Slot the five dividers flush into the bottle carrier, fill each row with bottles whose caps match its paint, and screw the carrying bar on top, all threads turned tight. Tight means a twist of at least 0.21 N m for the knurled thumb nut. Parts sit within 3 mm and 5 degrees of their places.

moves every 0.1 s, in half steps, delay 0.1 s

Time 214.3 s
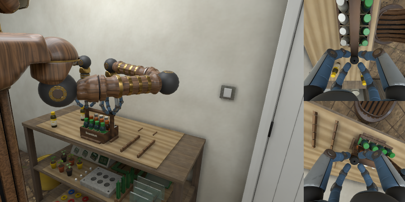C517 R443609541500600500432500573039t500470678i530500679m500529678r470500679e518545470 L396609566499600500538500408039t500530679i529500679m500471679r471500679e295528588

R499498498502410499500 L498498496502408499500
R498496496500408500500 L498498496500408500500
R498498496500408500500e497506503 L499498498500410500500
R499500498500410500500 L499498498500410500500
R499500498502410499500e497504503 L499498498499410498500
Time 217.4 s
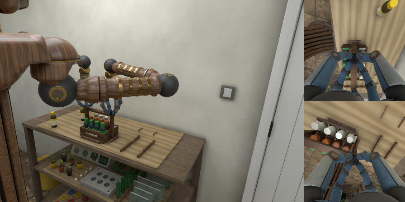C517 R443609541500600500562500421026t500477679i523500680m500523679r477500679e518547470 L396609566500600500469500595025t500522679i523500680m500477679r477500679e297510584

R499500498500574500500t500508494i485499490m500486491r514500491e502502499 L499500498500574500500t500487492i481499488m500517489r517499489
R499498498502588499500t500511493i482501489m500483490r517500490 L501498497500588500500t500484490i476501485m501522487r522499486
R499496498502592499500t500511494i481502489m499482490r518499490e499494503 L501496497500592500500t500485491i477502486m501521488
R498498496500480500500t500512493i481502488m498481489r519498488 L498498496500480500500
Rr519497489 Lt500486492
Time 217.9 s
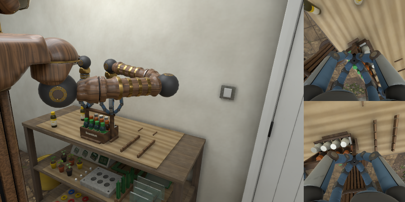C517 R443609541500600501500501400022t500480677i521499677m501521677r479501677e518547470 L396609567500600500534500594021t500520677i520499678m499479677r480500677e296515585

hold
Ri481502489
hold
R499498498500508500500t500508496i486502493m499487493r513499493 L499498498500508500500t500489494i482502490m501515492r515500492
R499498498500544500500t500507496i487502493m499488494 L499498498500544500500t500491495i484502491m501513493r513500493
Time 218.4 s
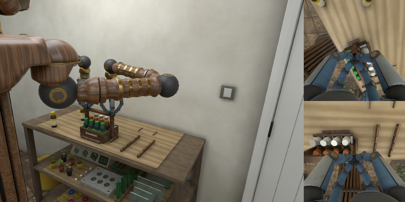C517 R443609541500600500527500404022t500479677i520499677m500520677r479500677e518548470 L396609566500600500508500600021t500520678i521500678m500479677r480500677e296513584

R499498498500578500500i487503493r513498493e499498503 L499498498500578500500
R499498498500590500500t500509495i484503491m498485492r515498492 L499498498500590500500t500489494i482502490m501516491r516499491
R499498498500590500500t500512494i481503489m498482490r518498490 L499498498500590500500t500486492i479502487m501519489r519499489
R499498498500590500500t500513493i480503488m498481489r520498488e499496503 L499498498500590500500t500485492i477502486m502520488r521499488
R499498498500592500500 L499498498499592498500
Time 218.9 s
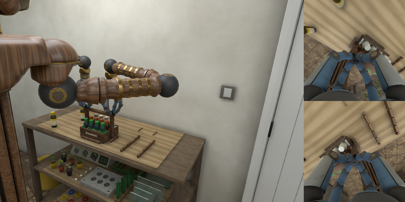C517 R443609541500600500469500405022t500479677i521499677m500521677r479500677e518548470 L396609566499600500562501578021t500520678i521500678m499479677r480501678e296518585

R499498498500592500500r520497488 L499498498501592497500i478503487
R499498498500592500500e499496503 L499498498502590499500
R499498498500590500500 L499498498500590500500
R499498498500590500500 L499498498500592500500
R499498498500592500500e498496505 L499498498500592500500
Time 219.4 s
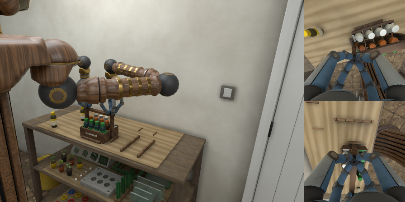C517 R443609541500600500404500473021t500480677i520500677m500521677r479500677e518546470 L396609566500600500600500492021t500520678i520500678m500480677r480500677e295524586

R499498498500592500500 L499498498500592500500
R499498498500590500500e498498505 L499498498500590500500
R499498498498590501500 L499498498500590500500
R499498498500592500500e497492503 L499498498500592500500
R499498498500592500500 L499498498500592500500
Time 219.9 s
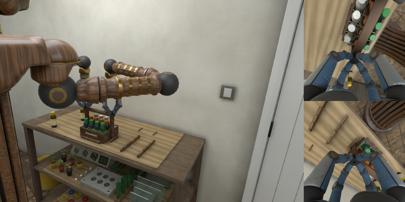C517 R443609541500600500418500558021t500480677i520500677m500521677r479500677e518546470 L396609566500600500556500417021t500520678i520500678m500480677r480500677e294528587

R499498498500592500500 L499498498502590499500
R499498498500590500500e502500499 L499498498502590499500
R499498498500590500500 L499498498500592500500t500485491i478504486e505516502
R499498498500592500500e500492500 L499498498500592500500
R499498498500592500500 L499498498500590500500
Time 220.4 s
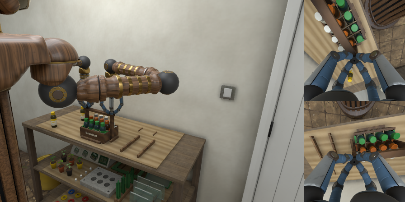C517 R443610541500600500494500600021t500480677i520500677m500521677r479500677e518544470 L396609566500600500471500404021t500520678i520500678m500480677r480501677e294532588

R499498498500590500500 L499498498501590502500
R501498497500590500500i480504489r520496489e500494500 L501498497500592500500
R501498497500592500500 L501498497500592500500
R498498496500592500500 L499498498502590499500
R498498496502590499500e503494497 L499498498500590500500
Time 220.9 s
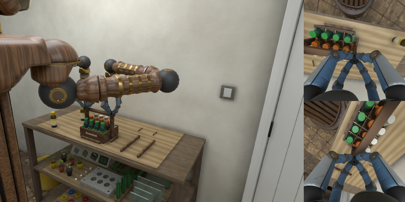C517 R443609541500600499574500567021t500480677i520500677m500521677r479499677e518542470 L396609567500600500407500463021t500520678i521501678m500480677r480500677e294535588

R498498496502562499500 L499498498500564500500
R498498496500524500500
L498498496500504500500
Lt500488493i482503489m501515492r516500491
Rt500511494i482503490m499482490r518497490 Lt500491495i486503493m501511495r512500494
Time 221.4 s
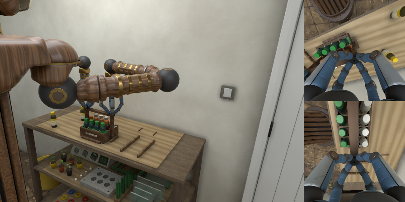C517 R443609541500600500596500527022t500480677i520500677m500521677r479499677e518541469 L396609567500600500400500508021t500520678i521501678m500480677r480500677e294537588

R498496496t500505497i492501496m500492496r508499496 L498496496t500496498i493502497m500505498r505500498
R498494496t500499500i501500500m500501500r500500501 Lt500499500i499500500m500500499r500499500
R498494496r499500500 L498496496t500501500i501500500m500499500r499500500
Rt500499500i501500500m500501500r499500500 L498496496503498501500t500501499i501500499m500499499r499500499
R499496498500472500500t500498500i501500499m500501499r498500499 L499496498503472501500t500502499i502500499m500499499r499500499
R499496498500434500500t500496499i503500499m500503499r496500499 L499498498500434500500t500504499i504500499m500497499r497500499
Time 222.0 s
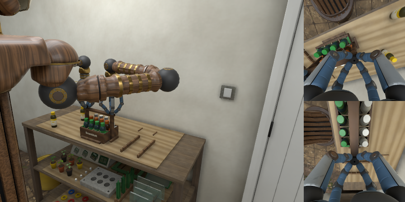C517 R443609541500600500595500530026t500477677i523500678m500523678r477500678e518541469 L396609566500600501400500504026t500522678i523501678m500477678r477500678e294536588

R499498498500414500500i503500499m500503499e499504503 L499498498499414498500t500506500i506500500m500493500r494500500
R499500498500408500500t500498500 L499498498500408500500t500505501i505500501m500493501r493500501
R499500498500408500500t500498501i503500501m500502501r498500501 L499498498500408500500m500496501r495500501
R499498498500410500500i503500501m500502501r498500501e496506506 L499498498500410500500m500499501r498500501
R499498498500410500500t500498501i503500501m500503501r497500501 L499498498500410500500t500501501i501499501m500500501
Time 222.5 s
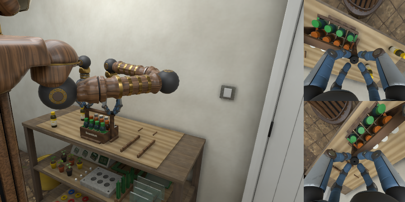C517 R443609541500600500541500591034t500473677i527500678m500527677r473500678e518543469 L396609566499600500430500429039t500529678i528501678m500470678r470500678e295533588

R497498499500408500500t500498501m500502501r498500501e498506505 L499498498499408498500
R499498498502410499500t500498501m500502501 L499498498499408498500e498498501
R499500498502410499500i501500501r499500501 L497500499500410500500
R499500498500408500500 L499500498500410500500
R499498498500408500500e496506506 L499498498500410500500
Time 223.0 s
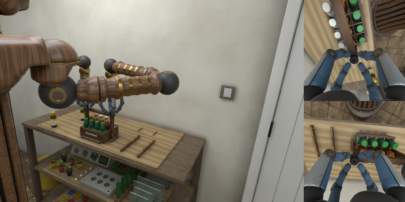C517 R443609541500600500455500589039t500471678i530500679m500529678r470500679e518544469 L396609566500600500512500401040t500530679i530500679m500470679r470500679e294530588

R499498498500410500500 L499498498500410500500
R498498496500410500500e499502503 L498498496502408499500
R497500497502410499500 L498498496502408499500
R499498498502410499500 L499498498500410500500
R499498498500410500500e498502505 L499498498500410500500
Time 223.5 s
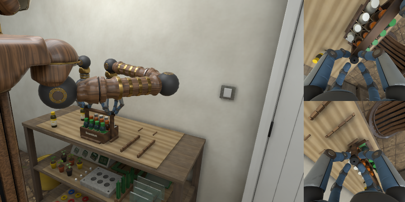C517 R443609541500600500402500521039t500471678i530500679m500529678r470500679e518546470 L396609566500600500585500447040t500530679i530500679m500470679r470500679e295525587

R499500498500408500500 L499498498500410500500
R499498498502408499500 L499498498500410500500
R499498498502410499500e497506503 L497498499500408500500
R498498496499410498500 L498498496500408500500
R498498496500410500500e497502503 L498500496502410499500e504490498
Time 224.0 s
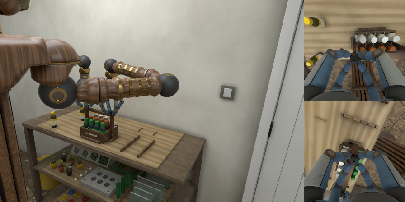C517 R443609541499600500417500444039t500471678i530500679m500529678r470500679e518547470 L396609567500600500597500524040t500530679i530500679m500470679r470500679e295520586

R499500498500410500500 L499500498502410499500
R499498498500410500500e499506503 L499498498500410500500
R499498498500408500500 L499498498500410500500
R499498498502408499500e500504500 L499498498500410500500
R499498498503410501500 L498498496500408500500
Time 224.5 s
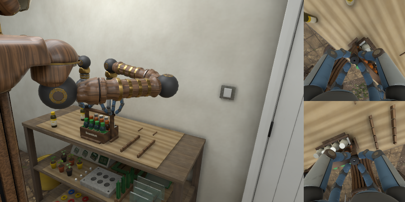C517 R443609541500600499501499400039t500471678i530500679m500529678r470500679e518548470 L396609566500600500534500594040t500530679i530500679m500470679r470500679e296515584

R499500498500410500500e502504499 L499498498500408500500
R499500498500418500500 L499500498500418500500
R497498499500452500500 L497498499500454500500
R499498498 L499496498500486500500
hold
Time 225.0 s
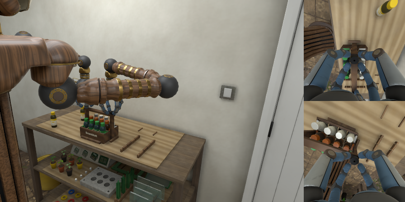C517 R443609541500600500561500421039t500471678i530500679m500529678r470500679e518549470 L396609566500600500470500595040t500530679i530500679m500470679r470500679e297509583

R499498498
Rt500502501i496500500m500498501r504500500 Lt500496500i496500500m500503500r503500500
Rt500508501i491500500m500492501r510500500 L499500498t500490500i490500500m500508500r509500500
R499500498t500512500i487500500m500488500r513500500 Lt500487500i487500500m500512500r512500500
Rt500505499i496500499m500496499r503500499 L499500498501500497500t500494500i493500499m500511500r511500500
R499500498502508499500t500506497i490500495m500491495r510500495 L499500498501510497500m500501499r502500499
